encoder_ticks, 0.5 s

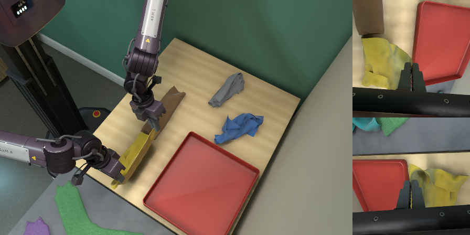R joints 11 29 -22 95 -56 -59 -7, 509 -197 967, 35 5 -93, -94 2 -35, 2. L joints 72 19 -104 87 -54 -33 59, 510 14 985, 36 -8 -93, 93 -1 36, 2. Torso joints 946. Base. Camera 817 -381 1957, -24 42 -88, 85 53 2
2176,2383,1800,3125,1406,1374,1968,2,2871,2268,865,3038,1433,1678,2724,2,946,0,0,2048

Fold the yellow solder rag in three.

2151,2425,1827,3251,1410,1362,1989,0,2925,2291,881,3147,1371,1593,2807,0,947,0,0,2048
